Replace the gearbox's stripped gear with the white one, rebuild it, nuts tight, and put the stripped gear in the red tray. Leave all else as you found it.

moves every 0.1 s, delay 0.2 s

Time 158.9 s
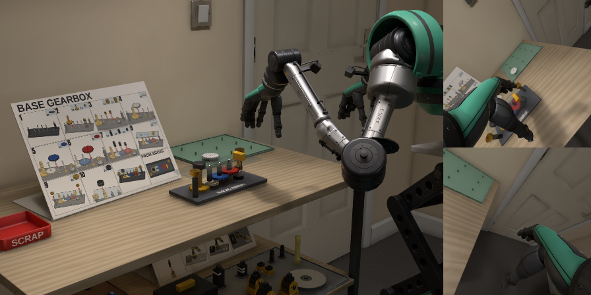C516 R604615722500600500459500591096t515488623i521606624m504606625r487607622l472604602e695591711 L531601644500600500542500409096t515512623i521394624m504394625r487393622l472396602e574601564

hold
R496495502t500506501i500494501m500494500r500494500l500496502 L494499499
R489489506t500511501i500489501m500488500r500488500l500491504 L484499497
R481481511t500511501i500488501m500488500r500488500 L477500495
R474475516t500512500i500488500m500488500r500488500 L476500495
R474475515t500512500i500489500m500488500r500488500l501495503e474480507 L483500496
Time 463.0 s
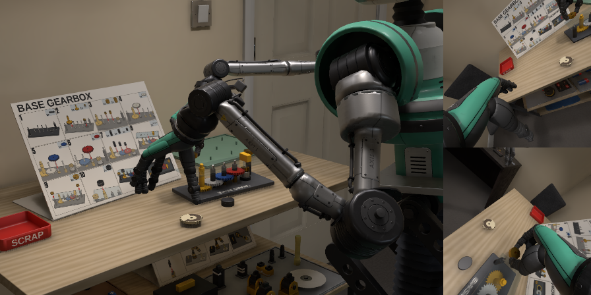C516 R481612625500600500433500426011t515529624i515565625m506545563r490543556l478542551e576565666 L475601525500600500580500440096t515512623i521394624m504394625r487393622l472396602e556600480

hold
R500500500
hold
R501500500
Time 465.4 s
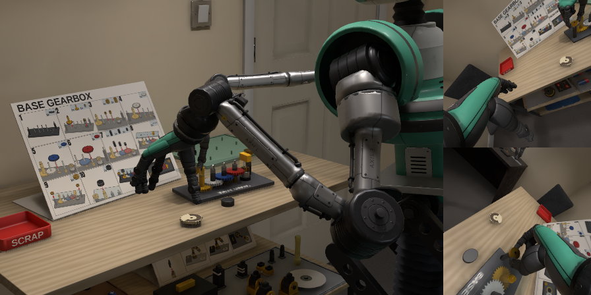C516 R482622626501600500433501426011t515529624i515564625m506545563r490543556l478542551e578568666 L475601525500600500580500440096t515512623i521394624m504394625r487393622l472396602e556600480

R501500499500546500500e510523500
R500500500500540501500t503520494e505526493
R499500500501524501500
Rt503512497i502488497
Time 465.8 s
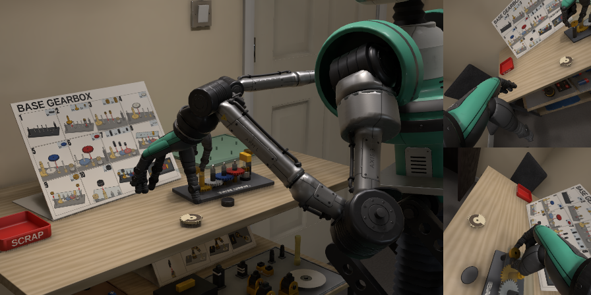C516 R482622625500600499401500484011t513529624i515564625m506545563r490543556l478542551e582573668 L475601525501600500580500440096t515512623i521394624m504394625r487393622l472396602e556600480

Rt500502500i500498500
Rt499500500i500501500
Rt499499500i500502500
Rt500499499i500502499
Rt500498500i500503500
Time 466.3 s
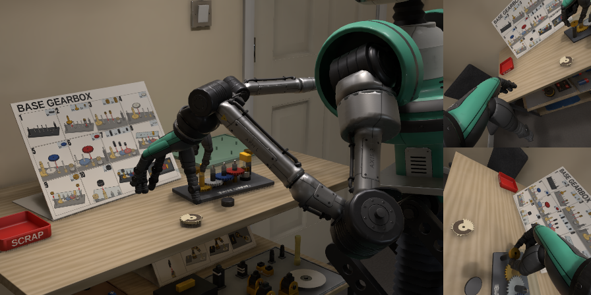C516 R482622625500600500400500492015t513526625i515566626m506545563r490543556l478542551e582574667 L475601525500600500580500440096t515512623i521394624m504394625r487393622l472396602e556600480

Rt501494500i500507500m500499503r500498502l500499502
Rt501494500m500499506r500499504l501498503
Rt502496500r500498507l501498506
Rm500500506
R504499501m500500506r500499503
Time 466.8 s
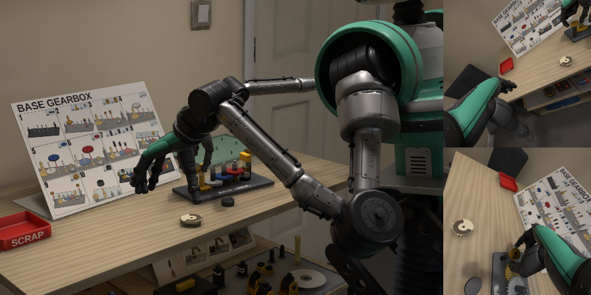C516 R482622625500600500400500492023t514520624i515573625m506544568r490542560l478540554e582574667 L475601525500600500580500440096t515512623i521394624m504394625r487393622l472396602e556600480

R511499501r500500502l500500502
R515499504r500500502l500500502
R511500510
R508500514m500500501r500500502
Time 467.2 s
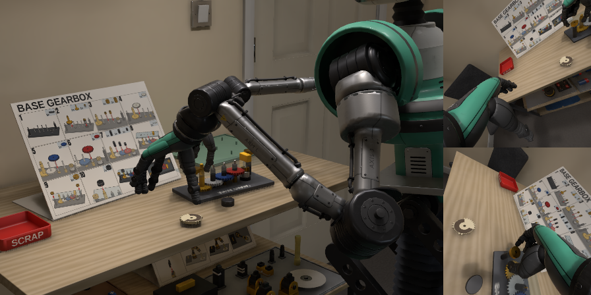C516 R485622626500600500400500491026t515520624i515577626m506544573r490541564l478539558e584574669 L475601525500600500580500440096t515512623i521394624m504394625r487393622l472396602e556600480

R512500512i500492499
R517500506i500490499r500499501
R518500498i501489499
R515500490499500500500i502490499
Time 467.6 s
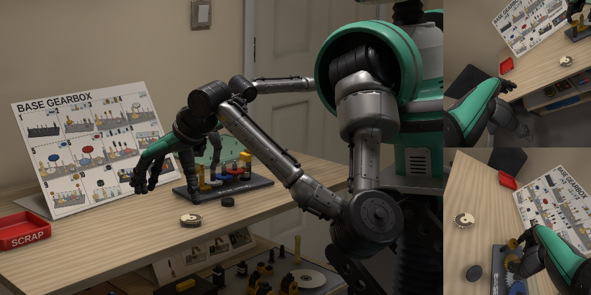C516 R489622630500600501400500492026t515520624i514579626m506544574r490541565l478539559e589575673 L475601525501600500580500440096t515512623i521394624m504394625r487393622l472396602e556600480

R510500483i502492499
R502500481i501497500
R494500484i500503501
R488500489i499505501
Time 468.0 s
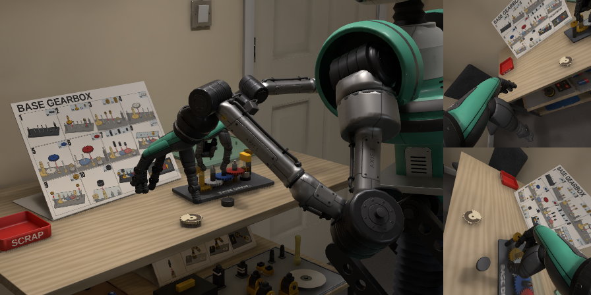C516 R494622626499600500400499492021t515520624i516568624m506544574r490540566l478539559e590576673 L475601525500600500580500440096t515512623i521394624m504394625r487393622l472396602e556600480

R485500495
R484500503i499505500
R486500511
R490500517i498507500
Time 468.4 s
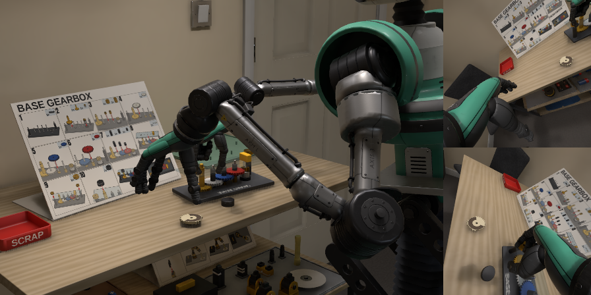C516 R489622622500600500400500492021t515520624i516569625m506544574r490540566l478539559e585576669 L475601525500600500580500440096t515512623i521394624m504394625r487393622l472396602e556600480

R497500522
R505500522i498501500e510496511
R513500515i499496500
R517500507i500494500
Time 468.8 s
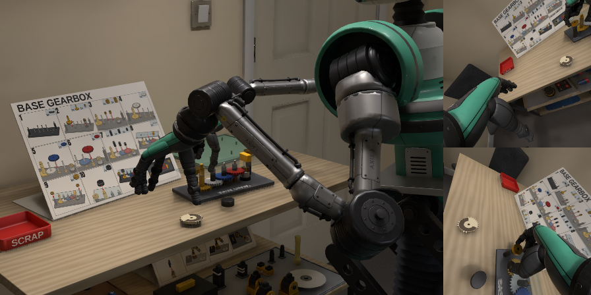C516 R487622628500600500400500492027t515520624i514580625m506544574r490540566l478539559e586575671 L475601525501600500580500440096t515512623i521394624m504394625r487393622l472396602e556600480

R518500497i500494500
R515500489i501493500
R509500485i501495500
R502500481
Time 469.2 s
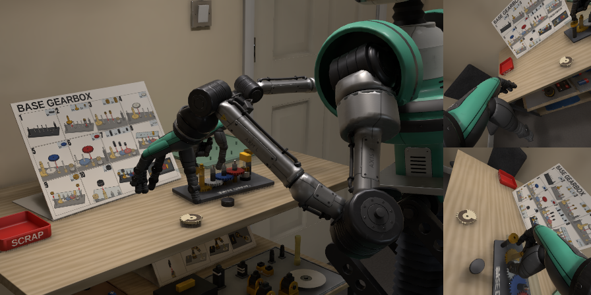C516 R493622630499600500400499492025t515520624i514576625m506544574r490540566l478539559e591576674 L475601525500600500580500440096t515512623i521394624m504394625r487393622l472396602e556600480

R494500482i501499500
R488500486i501502500
R483500494i501503500
R483500503i500504501
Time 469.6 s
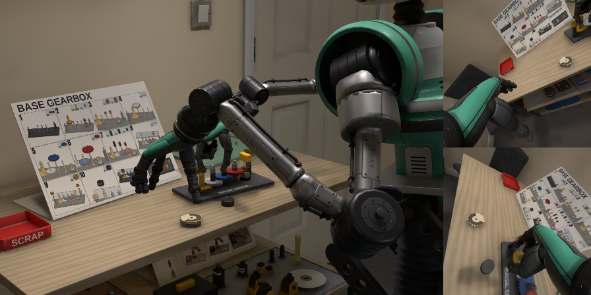C516 R492622623500600500400500492022t515520624i515570625m506544574r490540566l478539559e587576671 L475601525500600500580500440096t515512623i521394624m504394625r487393622l472396602e556600480

R486500511i499505501
R491500516i499505501
R498500521i498505500
R506501521
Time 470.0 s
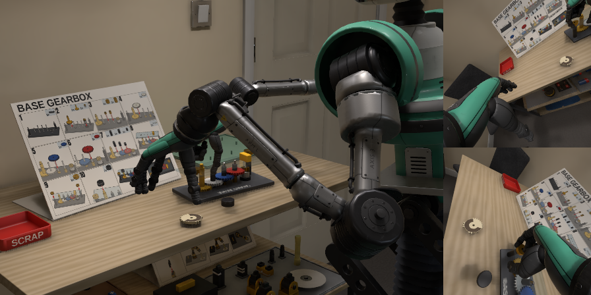C516 R487622623500600499400500491023t515520624i517573626m506544574r490540566l478539559e584576669 L475601525500600500580500440096t515512623i521394624m504394625r487393622l472396602e556600480

R513500515i498496499e513497513
R517500507i499493499
R518500497i500492499
R516500489i501491499
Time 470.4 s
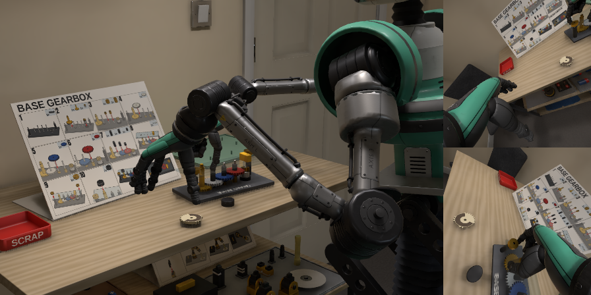C516 R489622630499600500400499492027t515520624i514580626m506544574r490540566l478539559e589575673 L475601525501600500580500440096t515512623i521394624m504394625r487393622l472396602e555600480

R510500485
R502500481i501495500
R494500482i501499501
R488500488i501501501
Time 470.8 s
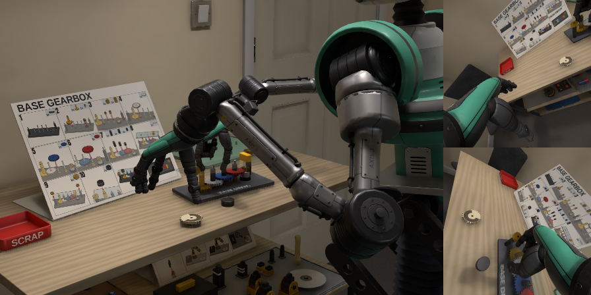C516 R494622626499600500400499492022t515520624i514570624m506544574r490540566l478539559e590576673 L475601525500600500580500440096t515512623i521394624m504394625r487393622l472396602e556600480

R484500495i500503501
R484500503
R486500511i499507500
R490500517i498507500
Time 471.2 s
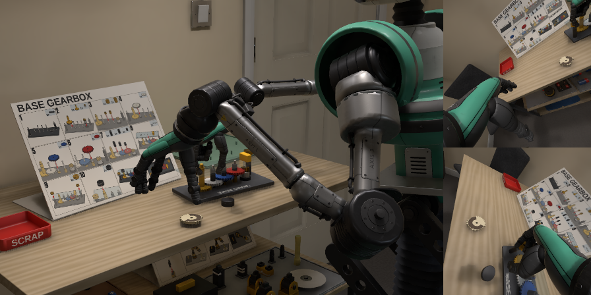C516 R489622622500600500400500492020t515520624i516567625m506544574r490540566l478539559e585576669 L475601525500600500580500440096t515512623i521394624m504394625r487393622l472396602e556600480

R497500522i498508500
R505500523i497503500
R514501516i498497500
R518500507i499494500
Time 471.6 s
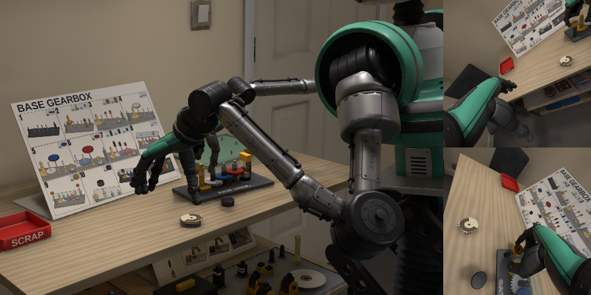C516 R486622627500600500400500491027t515520624i515580626m506544574r490540566l478539559e586575671 L475601525501600500580500440096t515512623i521394624m504394625r487393622l472396602e556600480

R518500497i500493500
R514499489i501492500e506499505
R509500483i502491499
R502500480
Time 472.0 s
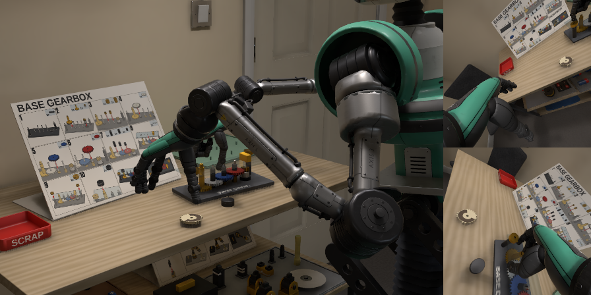C516 R492622630499600500400499493026t515520624i513578626m506544574r490540566l478539559e591576674 L475601525500600500580500440096t515512623i521394624m504394625r487393622l472396602e555600480

R494500482
R488500488i500501500
R485500495i500503501
R484500502i500504501
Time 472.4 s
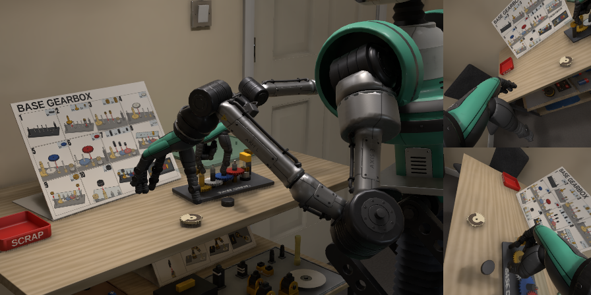C516 R491622622500600500400500492021t515520624i515569624m506544574r490540566l478539559e587576671 L475601525500600500580500440096t515512623i521394624m504394625r487393622l472396602e556600480

R486499510i499506501
R490500516
R497500522i498507501
R506501522i498502500
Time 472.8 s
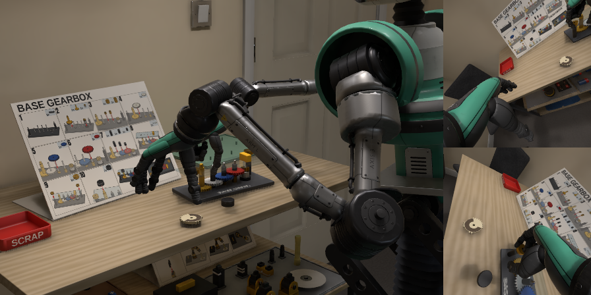C516 R487622623500600499400500491022t515520624i517571625m506544574r490540566l478539559e584576669 L475601525500600500580500440096t515512623i521394624m504394625r487393622l472396602e556600480

R514501515i498497500
R518500507i499493499
R518500498i500491499
R515500490i502490499
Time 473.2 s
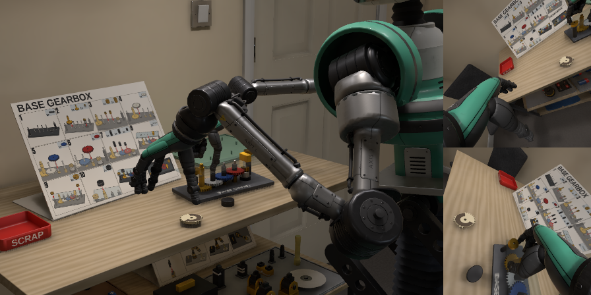C516 R490623630499600500400499492027t515520624i513581626m506544574r490540566l478539559e589576673 L475601525501600500580500440096t515512623i521394624m504394625r487393622l472396602e555600480

R510500483i502491499e500499500
R503500480i501494499
R494500481i501498500
R488500488i500501501
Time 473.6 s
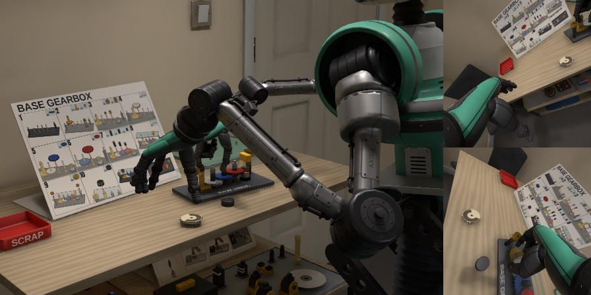C516 R494622625499600500400499492022t515520624i515570625m506544574r490540566l478539559e590576673 L475601525500600500580500440096t515512623i521394624m504394625r487393622l472396602e556600480

R484500495i500504501
R485499503
R488499511i499506501
R492500514i499506500
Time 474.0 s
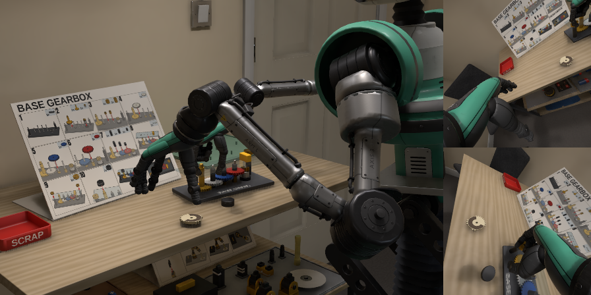C516 R488623622500600500400500492021t515520624i516569625m506544574r490540566l478539559e585576669 L475601525500600500580500440096t515512623i521394624m504394625r487393622l472396602e556600480

R496500513i498506500
Ri497503500
Ri497498500
Ri498495500
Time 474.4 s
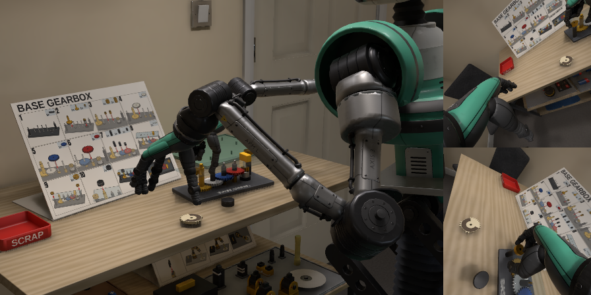C516 R486622625500600500400500491026t515520624i516579626m506544574r490540566l478539559e585575669 L475601525500600500580500440096t515512623i521394624m504394625r487393622l472396602e556600480

Ri499492499
Ri500491499
Ri501490499
Ri501489499
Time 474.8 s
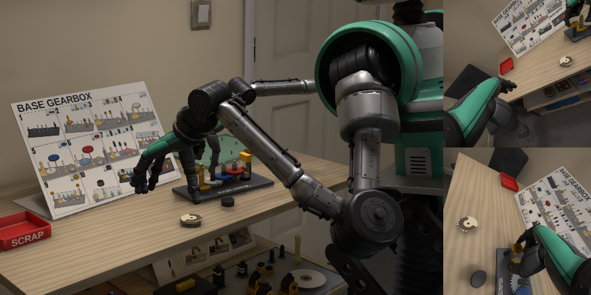C516 R486622625500600500400499492027t515520624i514580626m506544574r490540566l478539559e585575669 L475601525500600500580500440096t515512623i521394624m504394625r487393622l472396602e556600480

Ri501488499
Ri501487499
R502500504i501486498
R503500511i501485498
R507500516i501484498
R514501514i502484498
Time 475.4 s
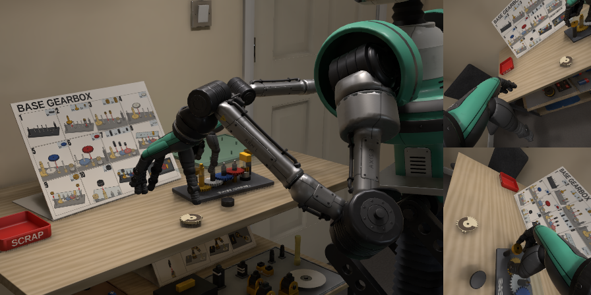C516 R486622627499600500400499491026t515520624i514578626m506544574r490540566l478539559e585575670 L475601525501600500580500440096t515512623i521394624m504394625r487393622l472396602e556600480

R518500506i503484498
R519500496
R515499489
R509500486i499507501
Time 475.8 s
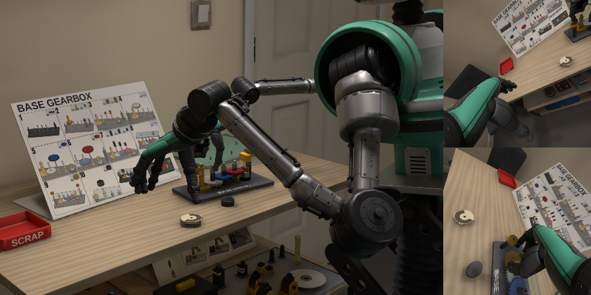C516 R491623631499600500400499492019t515520624i516564624m506544574r490540566l478539559e590576674 L475601525500600500580500440096t515512623i521394624m504394625r487393622l472396602e556600480

R502500484i499511502
R494500484
R489500489
R485500495i499503500e487495492
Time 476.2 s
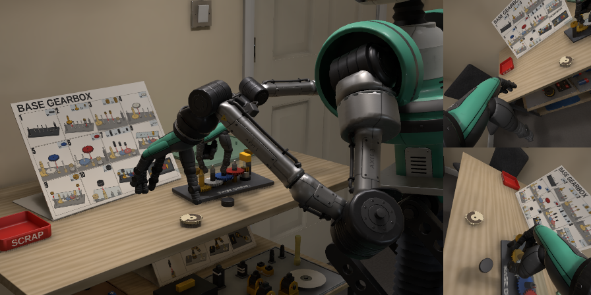C516 R493623624500600500400500492022t515520624i516570625m506544574r490540566l478539559e589577672 L475601525500600500580500440096t515512623i521394624m504394625r487393622l472396602e556600480

R484500502i499504500
R485500510i499506500
R489500517i498507500
R496500523i498508500
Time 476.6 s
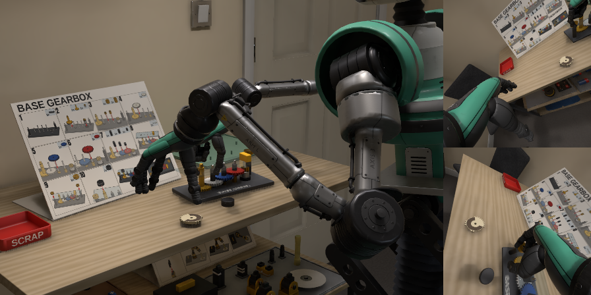C516 R488623622500600500400500491021t515520624i516569625m506544574r490540566l478539559e584576669 L475601525500600500580500440096t515512623i521394624m504394625r487393622l472396602e556600480

R505501523i497502500
R514500516
R518499507i499495500
R518499497i501494500
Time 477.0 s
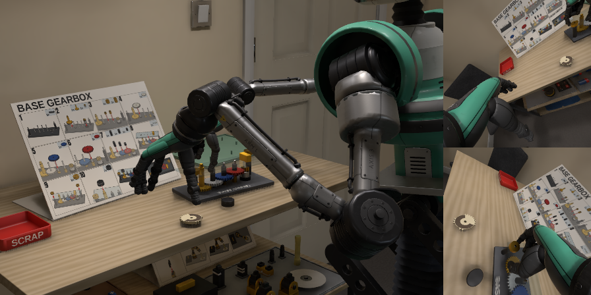C516 R487623630500600500400500492026t515520624i514579625m506544574r490540566l478539559e588575672 L475601525501600500580500440096t515512623i521394624m504394625r487393622l472396602e556600480

R515500490i501494500
R510501483
R503501480i501495500
R494500480i501498500
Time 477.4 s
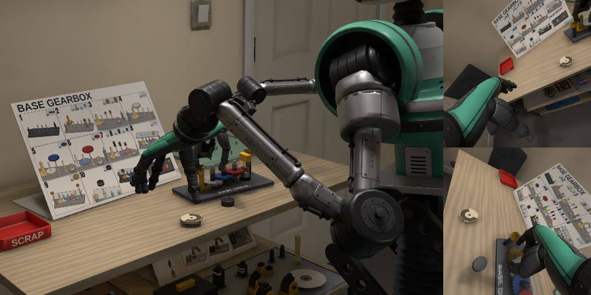C516 R494623628499600500400499493023t515520624i514573625m506544574r490540566l478539559e591577674 L475601525500600500580500440096t515512623i521394624m504394625r487393622l472396602e556600480

R487500486i501500500
R482500494i500502500
R483500503i500502500
R487499512i499503500
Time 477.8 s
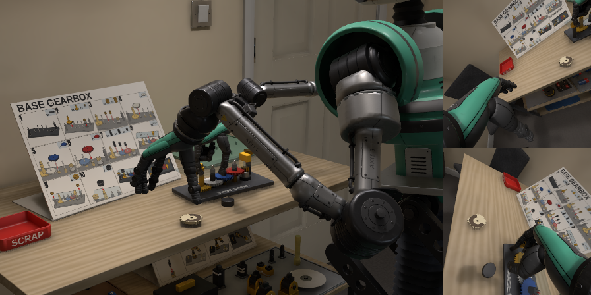C516 R491623622500600500400500492022t515520624i515571625m506544574r490540566l478539559e586577670 L475601525500600500580500440096t515512623i521394624m504394625r487393622l472396602e556600480

R492499515e499494502
R496500513i498504500
hold
hold
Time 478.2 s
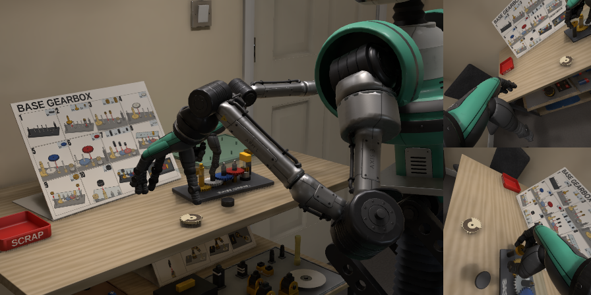C516 R486623624500600499400500491024t515520624i516574625m506544574r490540566l478539559e584575669 L475601524500600501580500440096t515512623i521394624m504394625r487393622l472396602e556599480

Ri497498500
Ri497497500
Ri497496500
Ri498495499
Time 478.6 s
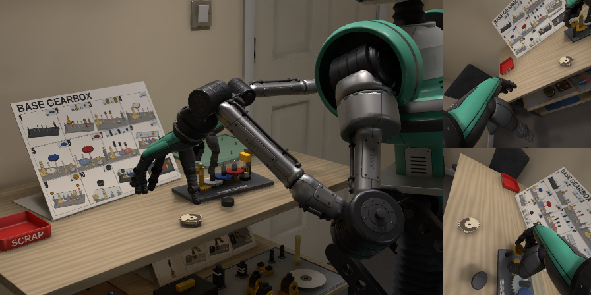C516 R486623624500600499400499491025t515520624i516577626m506544574r490540566l478539559e584575669 L475601525500600500580500440096t515512623i521394624m504394625r487393622l472396602e556599480

R500501507501499500500i498494499
R498501507501493500500i498493499
R497501506501488500500
R496500506500486500500i498494499
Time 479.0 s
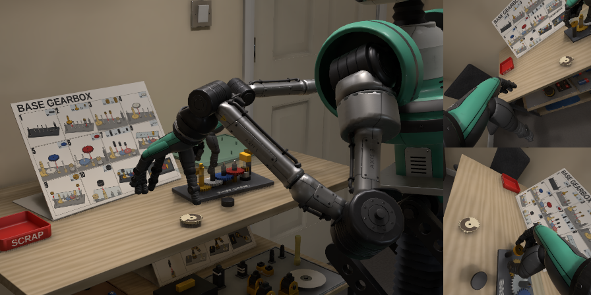C516 R485623624499600500401499486025t515520624i515575626m506544574r490540566l478539559e584575669 L475601525500600500580500440096t515512623i521394624m504394625r487393622l472396602e556599480

R496500505500486500500i499495499
R496500503500486500500
R496500501500486500500i500495499
R496499500500485500500
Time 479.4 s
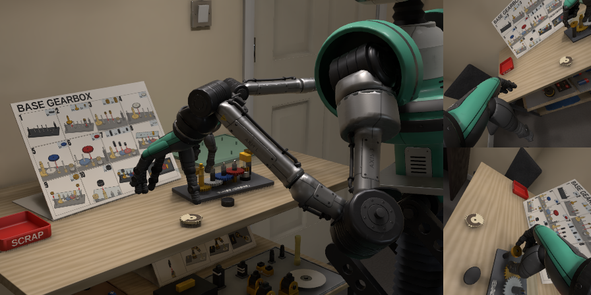C516 R483623626500600500407500464023t515520624i514572625m506544574r490540566l478539559e583574669 L475601525500600500580500440096t515512623i521394624m504394625r487393622l472396602e556599480

R497499500500488500500i500498500
Ri500501500
R499500500500498500500i500503501
hold
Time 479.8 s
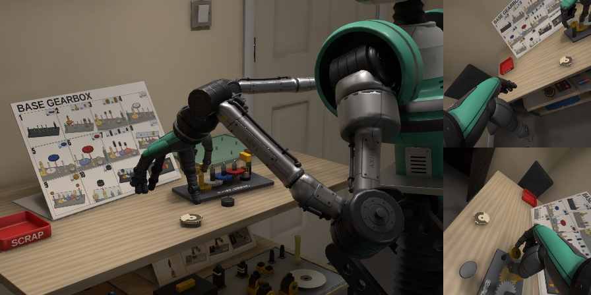C516 R482623626500600500412500452022t515520624i514570625m506544574r490540566l478539559e581574667 L475601525500600500580500440096t515512623i521394624m504394625r487393622l472396602e556599480

hold
Ri500501500
R501499500
hold
Rt500505500i500494500
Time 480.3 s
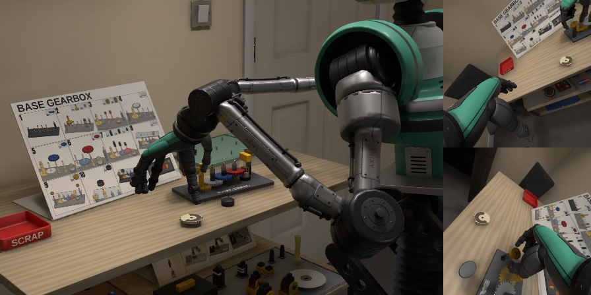C516 R482623626500600500413500451023t515520624i515573625m506544574r490540566l478539559e581574667 L475601525500600500580500440096t515512623i521394624m504394625r487393622l472396602e556599480

R500499500i500495500
Rt500505500i500494500
Rt500504500i500494500
Rt500504500i500494500
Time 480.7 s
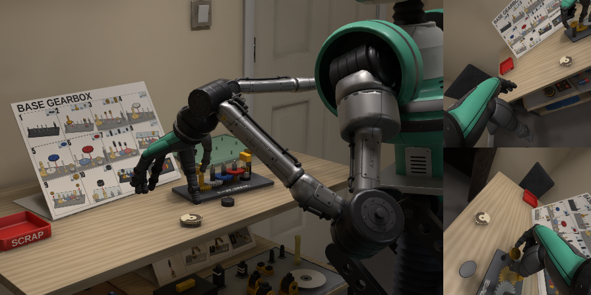C516 R482623626500600500413500451016t515525624i515568626m506544574r490540566l478539559e581574667 L475601525500600500580500440096t515512623i521394624m504394625r487393622l472396602e556599480

Rt500504500i500499500
Rt500503499i501494498
Rt501511497i502487496m500500498r500501498l501500499
Rt501517495i503480494m500500497r500500497l501500497
Rt501519494i503479493
R501499501500504500500t501517495i503482494m500500497r500500497
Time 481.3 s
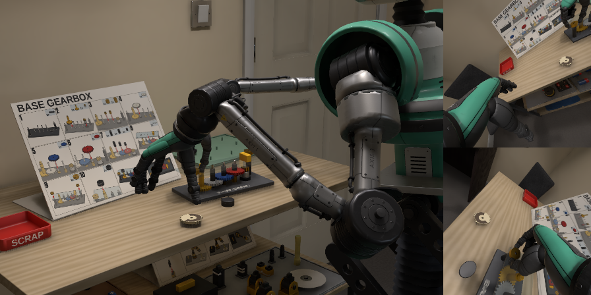C516 R482623626500600500413500451012t515528624i515565625m506544573r490540564l479539558e581574667 L475601525500600500580500440096t515512623i521394624m504394625r487393622l472396602e556599480

R501499501500511500500t501518495i503481494m500500497r500500497l500500498
R500499501500517500500t502516496i503483495m500500497l500500498
R500499501500519500500t503518495i503481494m500500497r500500497l500501498
R501499501500520500500t503516495i502482494m500500497l500501498e501498503
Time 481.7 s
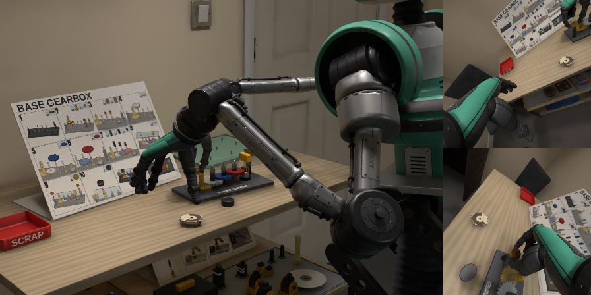C516 R482623626500600500406500466011t514528624i516565626m506544569r491540561l479540555e582574668 L475601525500600500580500440096t515512623i521394624m504394625r487393622l472396602e556599480

R501499501500520500500t504516495i502483494m500500497r500501497l500501498
R501499501500516500500t505517495i502481494m500500497l500501498
R501499500500509500500t506518494i503480493m500500497l500501498
Rr499501499
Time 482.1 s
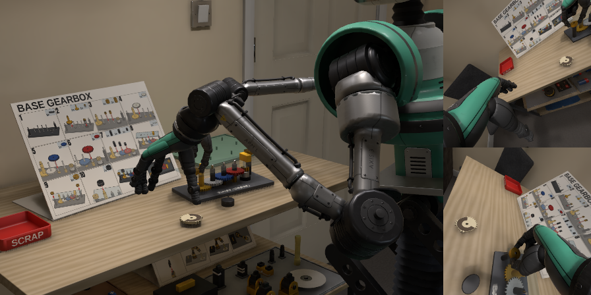C516 R482623626500600500401500488010t513529624i516564625m507544565r491541558l479541552e582574668 L475601525501600500580500440096t515512623i521394624m504394625r487393622l472396602e555600480

Rm500501498r499501499
hold
R501499500500503500500
R501499500500508500500t507518495r500502499
R501499500500512500500
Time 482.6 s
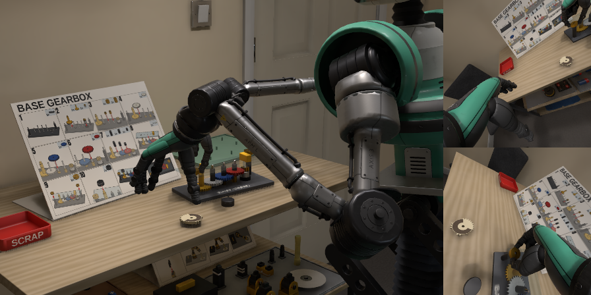C516 R482623626499600500400499491011t513529624i515564625m507545563r490542557l478542551e582574668 L475601525500600500580500440096t515512623i521394624m504394625r487393622l472396602e555600480

R501499500500514499500
R501499500500515499500
R501499499501515500500
R501499499501513500500
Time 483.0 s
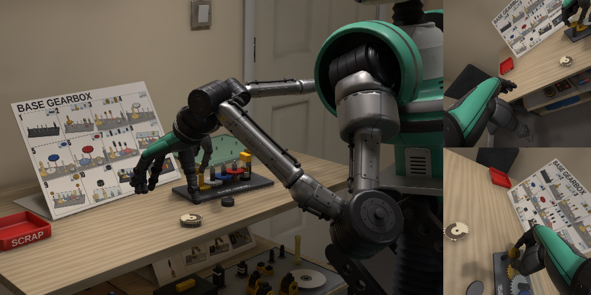C516 R482623626500600499400500508011t513529624i515564625m507545563r490543556l478542551e581575666 L475601525500600500580500440096t515512623i521394624m504394625r487393622l472396602e556600480

hold
Rt509518494i503481493
hold
hold
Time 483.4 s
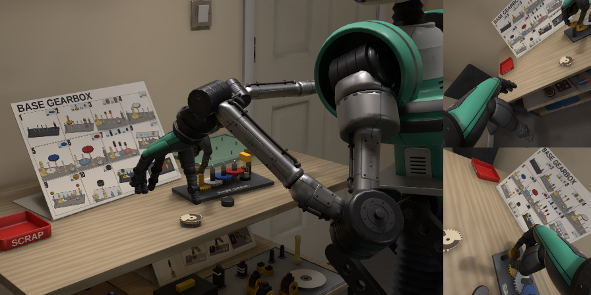C516 R482623626500600500402500522011t513529624i515564625m507545563r490543556l478542551e580576665 L475601525501600500580500440096t515512623i521394624m504394625r487393622l472396602e555600480

R501499499500506500500
R500499499500512500500
R500499499500515500500e493498493
R501499499500515500500
